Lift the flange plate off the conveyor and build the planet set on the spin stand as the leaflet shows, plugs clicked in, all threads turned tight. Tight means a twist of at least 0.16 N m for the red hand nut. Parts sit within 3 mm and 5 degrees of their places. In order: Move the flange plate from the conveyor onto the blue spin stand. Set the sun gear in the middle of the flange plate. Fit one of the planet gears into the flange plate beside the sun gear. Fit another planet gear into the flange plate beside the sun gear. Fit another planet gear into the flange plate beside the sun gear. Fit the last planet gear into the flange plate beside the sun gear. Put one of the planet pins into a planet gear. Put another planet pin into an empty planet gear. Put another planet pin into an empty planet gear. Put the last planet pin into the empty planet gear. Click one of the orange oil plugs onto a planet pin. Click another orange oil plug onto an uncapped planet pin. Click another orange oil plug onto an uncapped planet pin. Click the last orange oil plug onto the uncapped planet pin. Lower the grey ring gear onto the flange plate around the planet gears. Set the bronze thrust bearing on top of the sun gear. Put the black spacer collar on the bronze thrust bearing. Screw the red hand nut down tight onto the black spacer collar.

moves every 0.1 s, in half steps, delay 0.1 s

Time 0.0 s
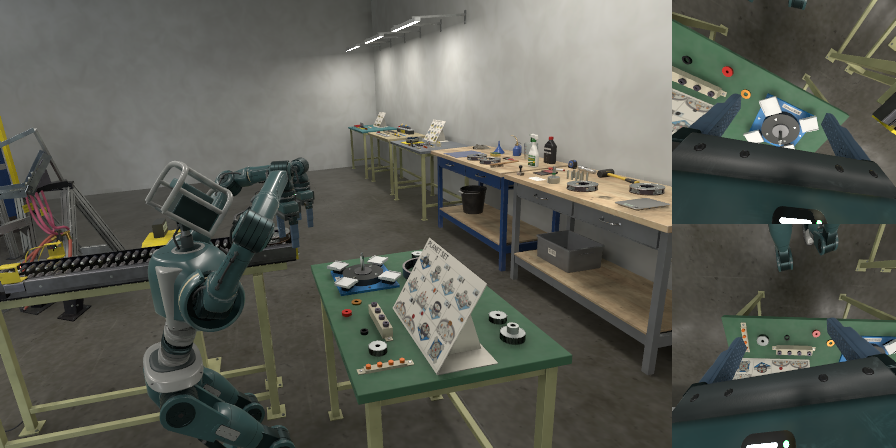C517 R460611576500600500457500590110e448578505 L463622664499600500457499590110e392582681

hold
B504500504
B516499513
B531498525
B544497536
B554497544
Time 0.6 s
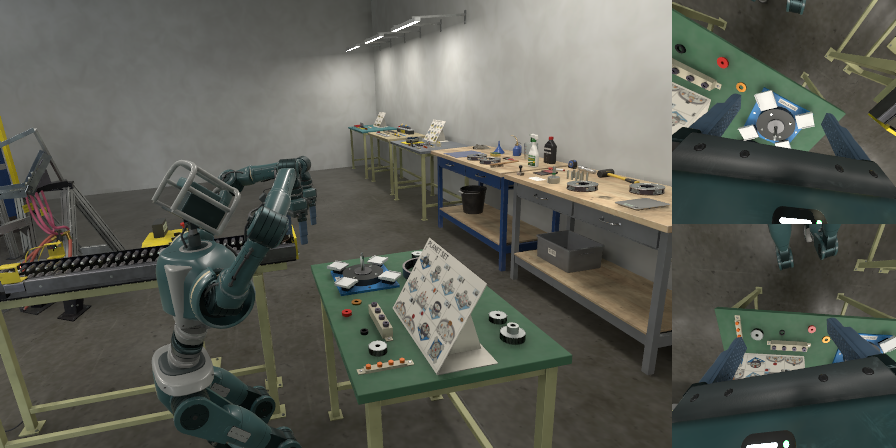C517 R470611586500600500451500587110e464578515 L468622674500600501451499587110e396582687

B558497548
B557498547
B551498543
B541498535
B528498524
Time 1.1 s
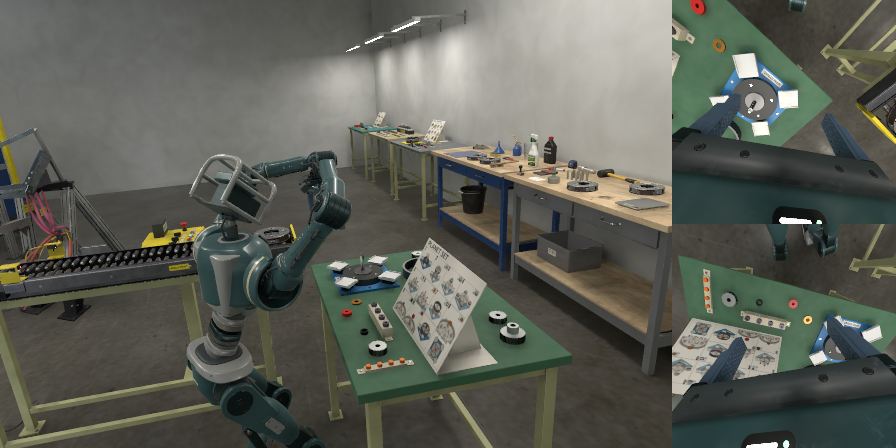C517 R493611614500600500439500579110e495578539 L477622700499600500438499578110e403582700

B513499511
hold
hold
hold
hold
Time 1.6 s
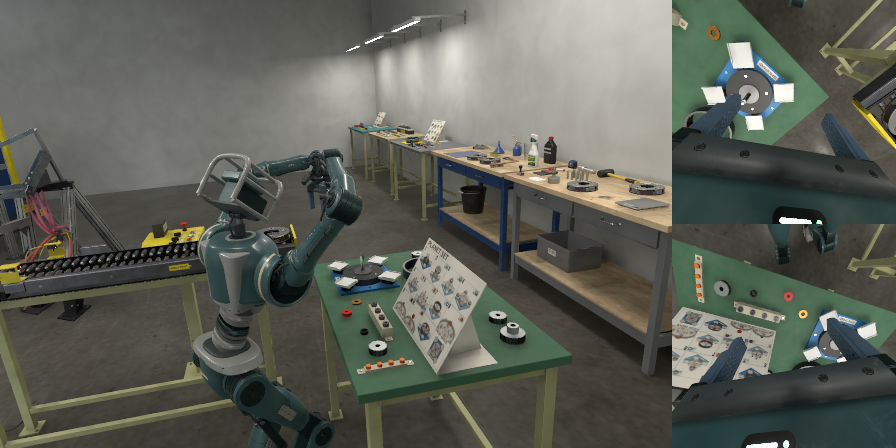C517 R496611619500600500436500577110e503578547 L478622705499600500436499576110e405582704

hold
hold
R505504497500514500500e508508498 L484506519500494500460
R511508493500530500500e515514494 L469514541500486500460
R516514490500544500500e509512485 L452520562500478500460
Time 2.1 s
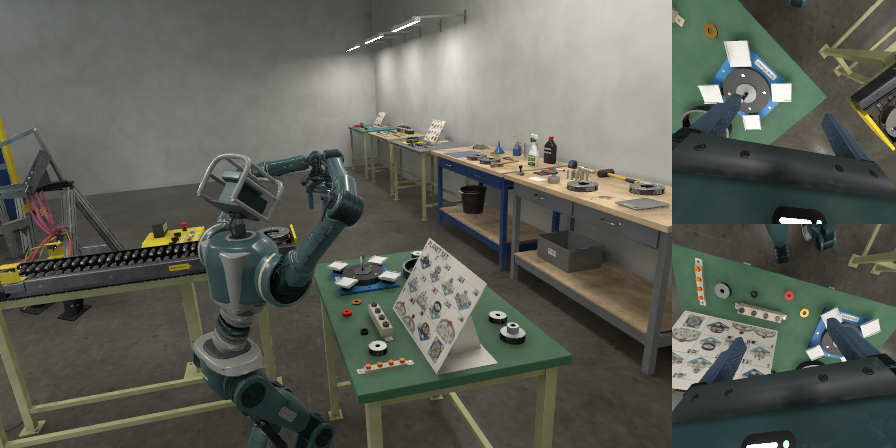C517 R498612618500600500442500581110e504579547 L476623708499600500433499574110e404583705

R519518485500556500500e508512483 L439524576500474500500
R520518482500564500500e512516481 L429528586500470500460
R522520482500568500500e514520482 L426532591500468500460
R525520483500570500500e514522482 L427532593500468500460
R525520483500568500500 L428530591500468500462e444540531
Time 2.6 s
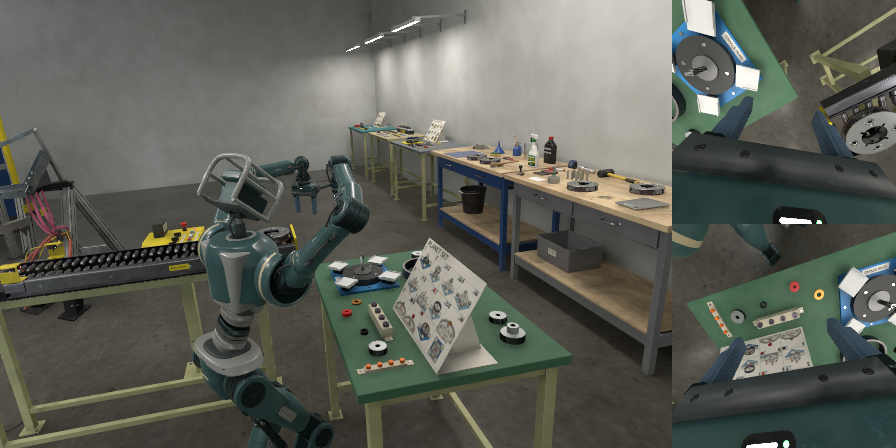C517 R503617614500600500495500600110e507583543 L458631730500600500416500554076e388587713

R524520481500568500500e510520483 L426530591500468500500e450544531
R524520481500570500500 L425532594500468502500e455542524
R524522481500570500500e512522482 L427532593502468501500e460544523
R524520481500568500500e513522484 L428530591502468500500
R524520481500568500500e508520483 L426530591500468500500
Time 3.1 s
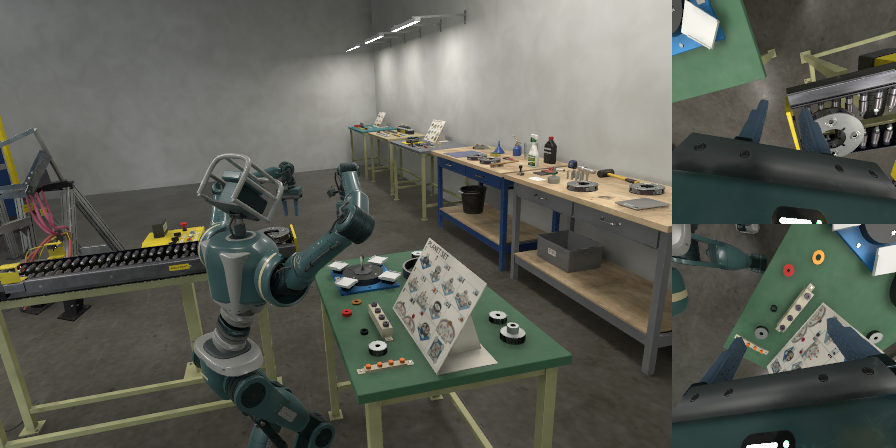C517 R509623609500600500557500582110e510588538 L438639755500600500403500526043e374598720

R524520481500570500500e511524485 L427532593500468502500e483536515
R525520483500570500500 L427532593500468502500e492540517
R527520483500568500500e509524485 L428534591502468500500e495528514
R524520481500568500500e511526485 L433534583502472500500
R524522481500568500500 L442534573502476501500
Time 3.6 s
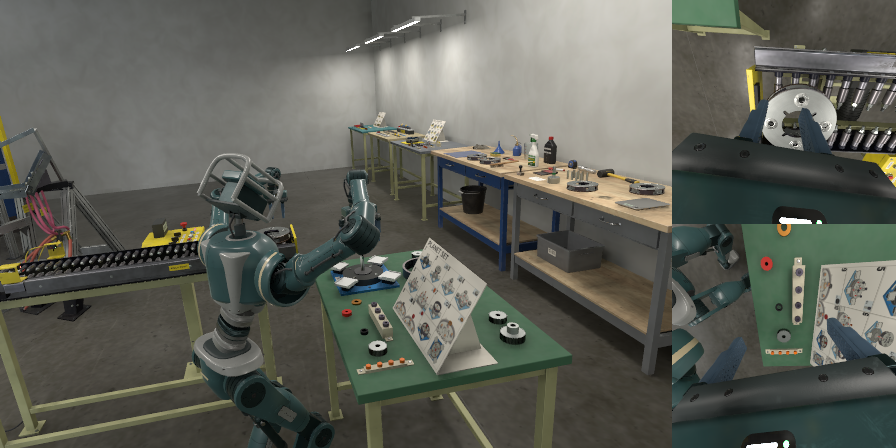C517 R516628604500600500595500531110e512595533 L418648780500600499400500496043e370608724

R523520484500566500500e507522486 L454534561502480501500e518530514
R521520484500562500500e509526487 L463536549500484500500
R517532487498550500500 L477540531500490500500
R514546490498538500500 L491538515502494501500
R511568493500526500500 L497524505
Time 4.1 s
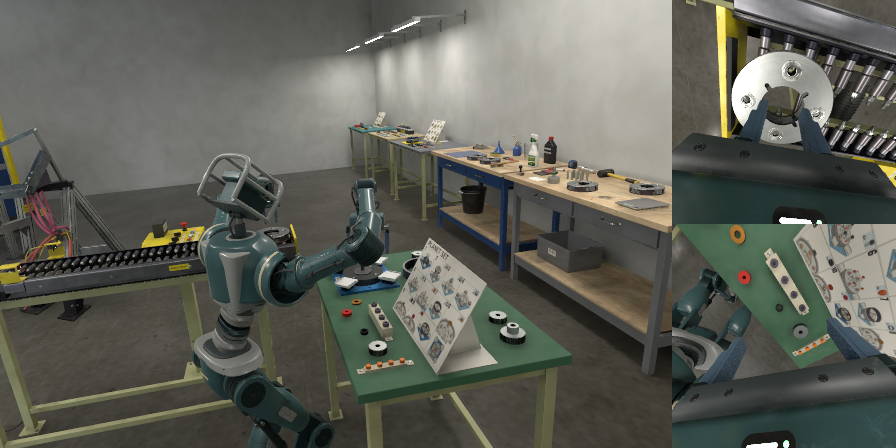C517 R522635600500600500597500477110e515601529 L408658792500600499402500481043e374614727

R507582496502516500500
R503576497500508500500e514544488
R501558498
R500530500
hold
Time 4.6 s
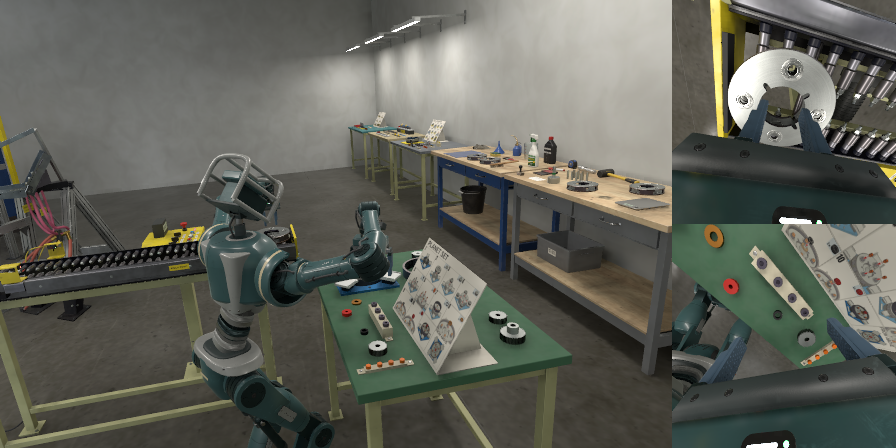C517 R523654599500600500594500467110e518612525 L408660793500600500402500480043e373615727

L500500500
hold
R500500500 L500504502
L497522513
L492542525500502498500
L492550525
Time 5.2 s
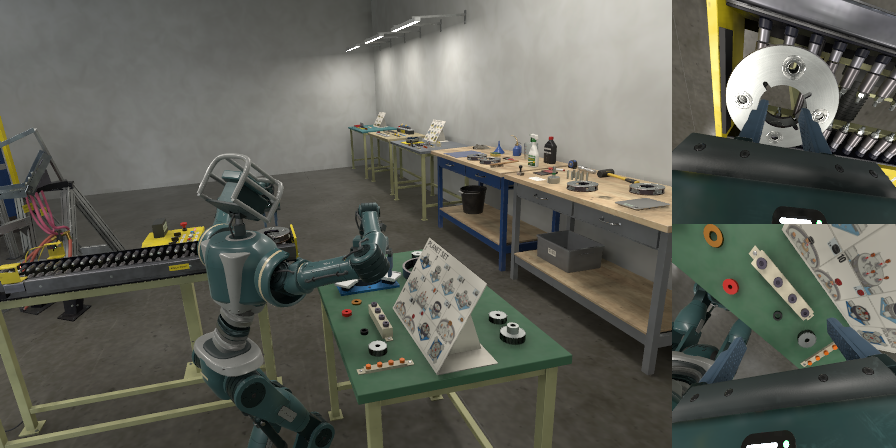C517 R523654599500600500594500467110e518612525 L408663795500600500402500480043e374616728

L495550520
L496546509
L499542502
L500524500
L500508500
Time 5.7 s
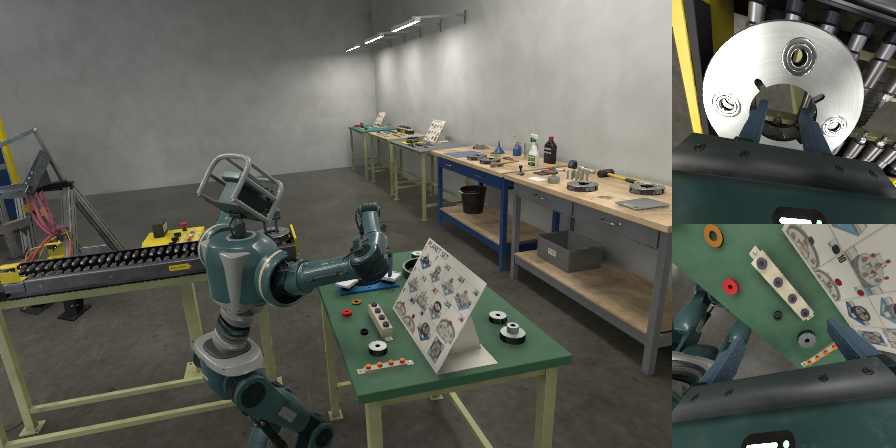C517 R523654599500600500594500467110e518612525 L407675798500600500402500481043e376622729

L500500500
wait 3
L502498501500500500530
hold
L500502500
L500504500
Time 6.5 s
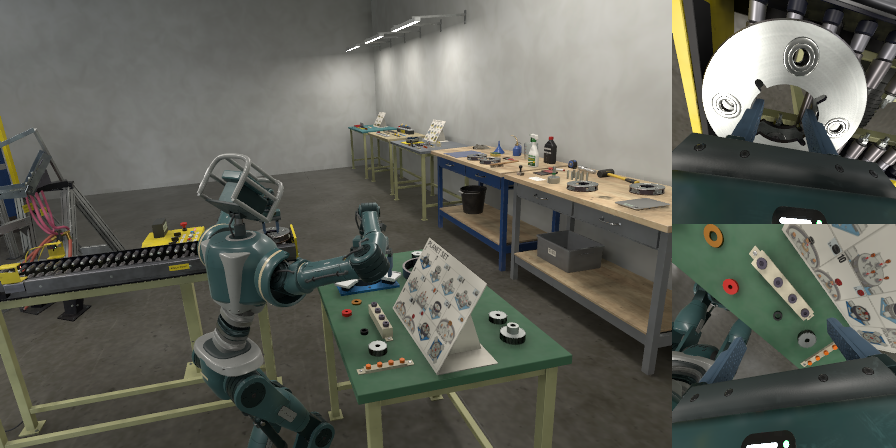C517 R523654599500600500594500467110e518612525 L407675798501600500402500481059e377623729

L500506500
L500508500
L500510500
hold
L500508500
L500486500
L500462500
L503438497
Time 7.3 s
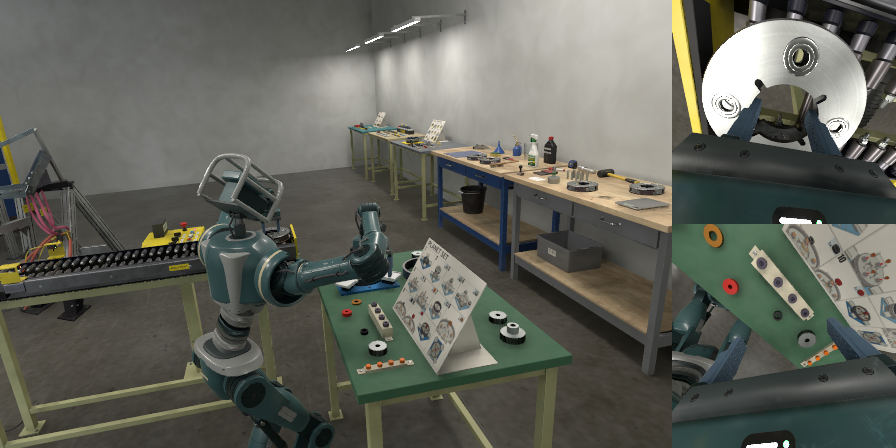C517 R523654599500600500594500467110e518612525 L407675798500600500402500481060e377623729

L514418488502498500500
L535420468502494500500
L557436450501490498500
L573448438500488498500
L578452433500486498500e499466490
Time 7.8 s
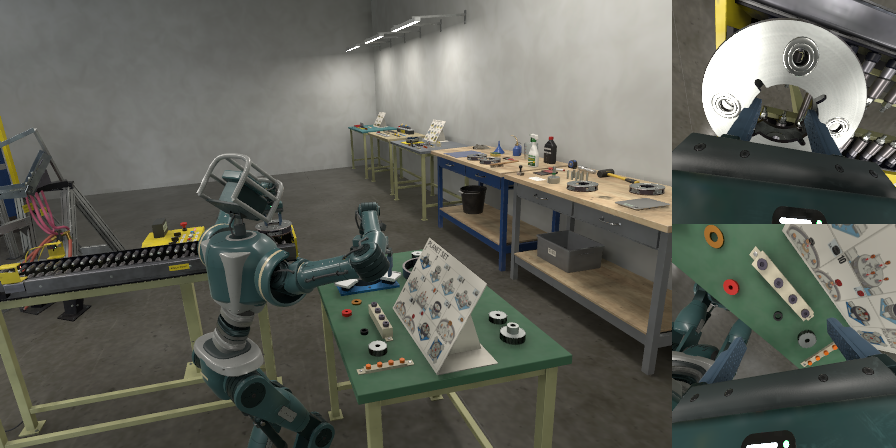C517 R523654600500600499594500467110e518612525 L415663792500600500403500475060e376616728

L583456427501484498500
L584458425501484498500
L583460427500486498500
L583464429500486498500
L584466427500486498500
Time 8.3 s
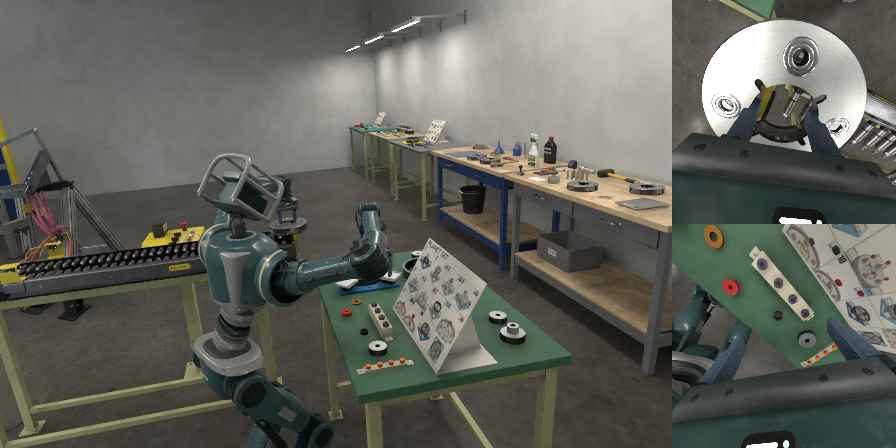C517 R523654600500600499594500467110e518612525 L436657774499600499408499460060e379610726

L584466425500486498500e541472490
L581470428501486498500e542470487
L581472428501486498500
L581476428500486500500
L581476428500486498500
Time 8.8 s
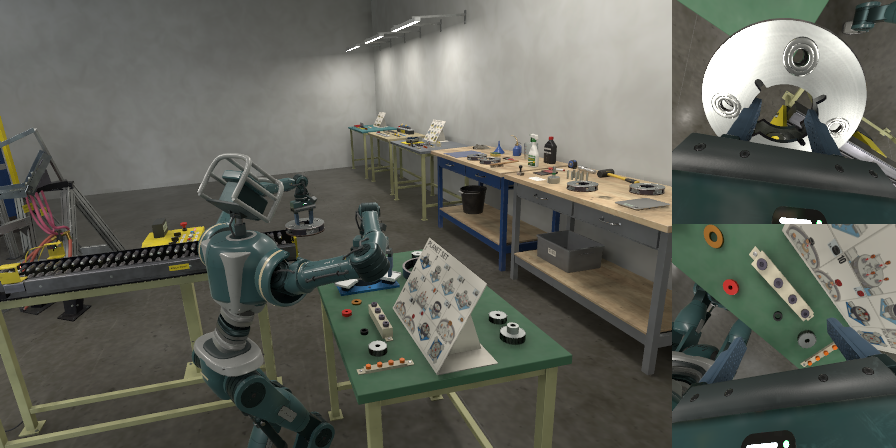C517 R523654600500600499594500467110e518612525 L456654757500600500415500448060e388606724

L581478428500486498500
L579482428500486500500
L581486428500486500500e569482470
L579486430500486498500
L577486431501486498500
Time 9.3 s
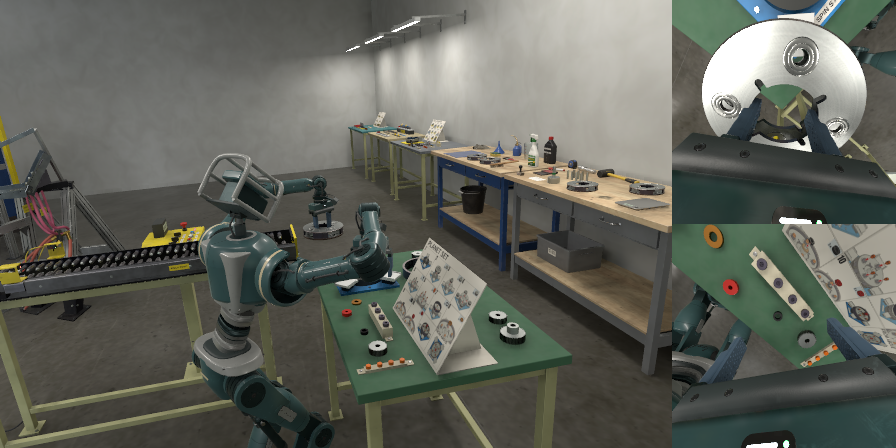C517 R523654600500600499594500467110e518612525 L478654738499600500423499436060e406603719

L577490429501486498500
L579494428500484498500
L579496430500484500500
L577498431500486500500
L574502434500486498500
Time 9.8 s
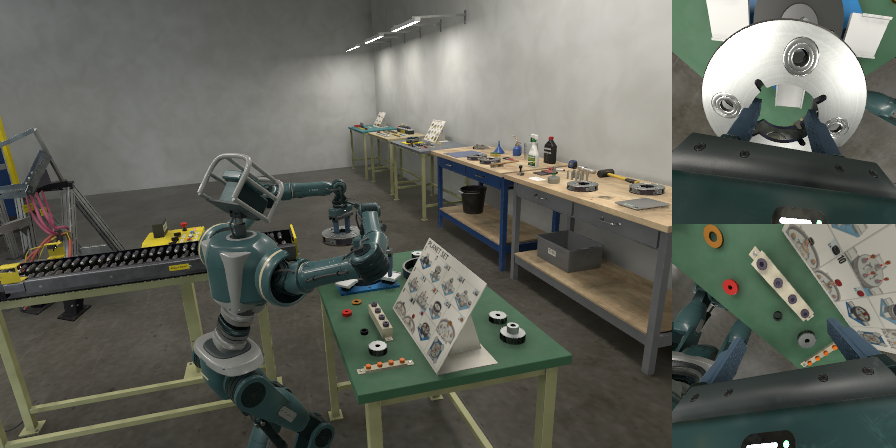C517 R523654599500600500594500467110e518612525 L503657717499600500436499423060e430605706

L565510440501488498500
L554516451502490500500
L530526472
L510534491
L497536503e497508505
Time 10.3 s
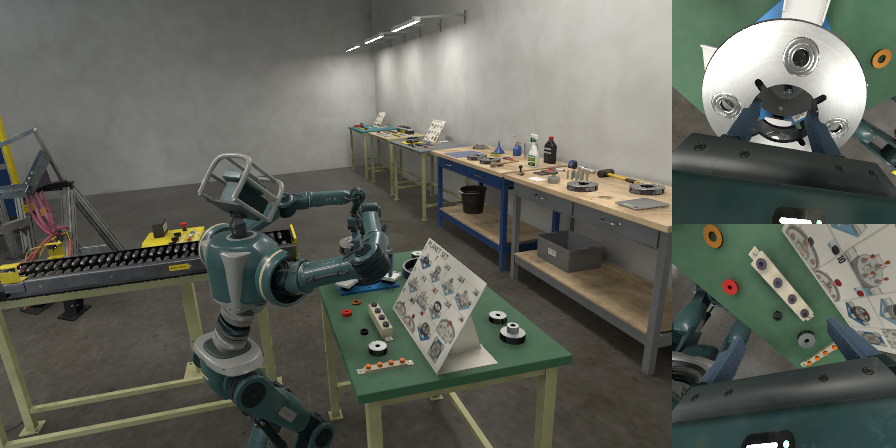C517 R523654599499600500594500467110e518612525 L517665704499600499443499418060e442612696

L495530503
L496510501
L496490499
hold
hold
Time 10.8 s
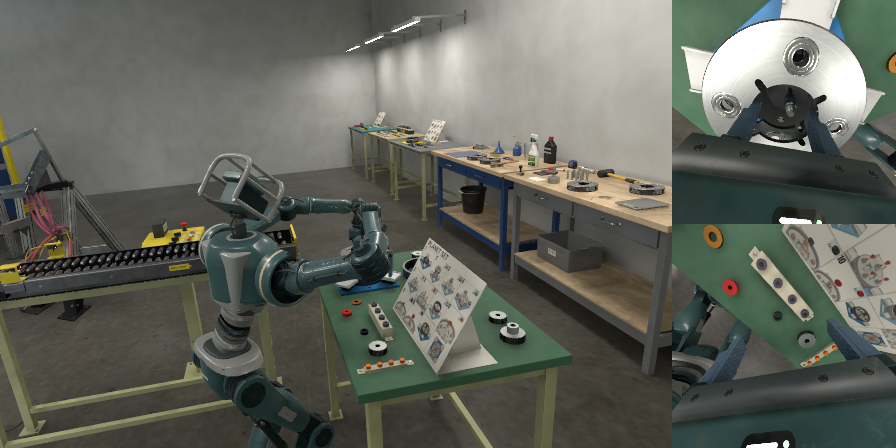C517 R523654599499600500594500467110e518612525 L517675705499600500443499418060e442615698

hold
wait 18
L500484498500498498500
L500502492501498498500
L498520486501498498500
L498528486502498500500
